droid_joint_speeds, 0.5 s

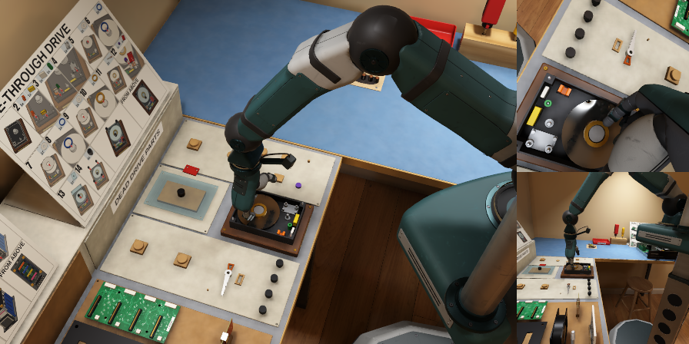R joints -50 54 95 32 -73, 393 359 73, 33 -50 -80, -44 66 -60, 52, tips 15 1 124, 15 93 125, 6 43 74. Torso joints 740. Base. Camera -339 606 1145, 59 -19 -79, -31 -95 0

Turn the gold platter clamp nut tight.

[0.09, 0.00, -0.01, 0.01, 2.03, 0.48, 0.000, 0.000, 0.000, 0.000, -0.002, 0.000, 0.000, 0.000, 0.000, 0.000, 0.000, 0.000, 0.000]
